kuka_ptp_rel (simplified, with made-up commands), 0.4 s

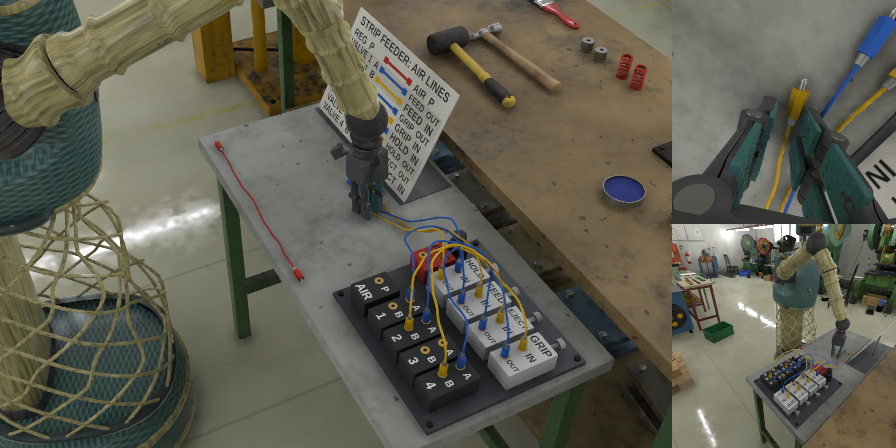R joints 121 -1 14 100 -35 -25 95, 737 -98 765, 2 -4 -100, 81 58 0, 23. Torso joints 635. Base. Camera 431 -1490 2052, 12 72 -69, 99 -16 0

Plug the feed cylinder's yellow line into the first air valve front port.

PTP_REL {A1 -0.12, A2 -0.27, A3 -0.04, A4 -0.29, A5 -0.12, A6 -0.17, A7 -0.23}
GRIP(22.6)
